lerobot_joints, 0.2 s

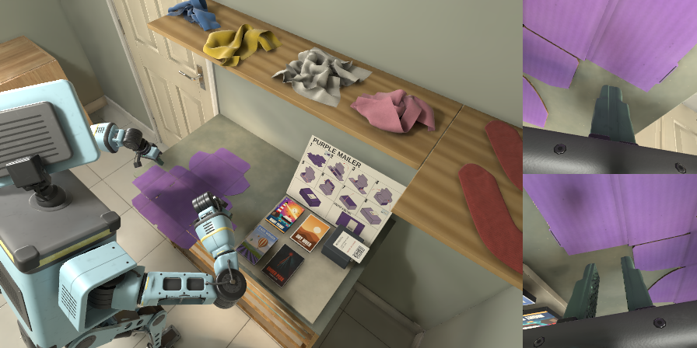R joints 84 47 -71 115 49 -85 63, 519 -209 890, 41 1 -91, -2 100 0, 26. L joints 85 53 -73 108 62 -73 71, 530 244 871, 32 -13 -94, -25 94 -21, 0. Torso joints 440. Base. Camera 103 -748 2015, 47 40 -79, 65 -76 1
{"right_j1.pos": 83.5, "right_j2.pos": 46.6, "right_j3.pos": -71.1, "right_j4.pos": 115.1, "right_j5.pos": 49.3, "right_j6.pos": -84.6, "right_j7.pos": 63.3, "right_grip.pos": 23, "left_j1.pos": 84.7, "left_j2.pos": 52.6, "left_j3.pos": -72.8, "left_j4.pos": 108.1, "left_j5.pos": 61.9, "left_j6.pos": -72.8, "left_j7.pos": 71.0, "left_grip.pos": 0, "t1.pos": 439.5, "forward.pos": 0.0, "left.pos": 0.0, "turn_left.pos": 0.0}

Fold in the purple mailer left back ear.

{"right_j1.pos": 84.5, "right_j2.pos": 45.5, "right_j3.pos": -72.3, "right_j4.pos": 118.2, "right_j5.pos": 50.1, "right_j6.pos": -87.6, "right_j7.pos": 66.8, "right_grip.pos": 29, "left_j1.pos": 84.4, "left_j2.pos": 52.7, "left_j3.pos": -70.2, "left_j4.pos": 105.0, "left_j5.pos": 68.8, "left_j6.pos": -72.6, "left_j7.pos": 73.0, "left_grip.pos": 0, "t1.pos": 439.8, "forward.pos": 0.0, "left.pos": 0.0, "turn_left.pos": 0.0}
